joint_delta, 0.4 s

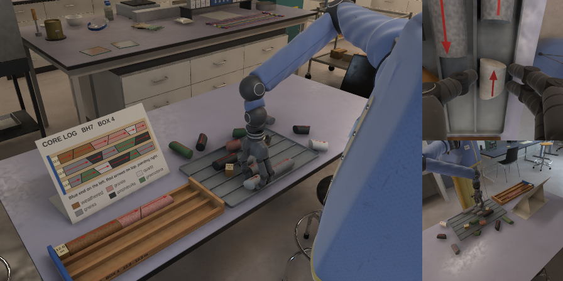R joints 94 64 -125 126 -64 -14 -12, 496 -387 40, -5 1 -100, -94 35 5, 47, tips 0 -36 176, 15 34 178, -15 34 178. Torso joints 742. Base. Camera 101 650 857, 42 -75 -51, -87 -49 0

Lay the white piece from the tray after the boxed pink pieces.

R481504515496503492497499t500502500i500498500m500498500 T502 B500500500
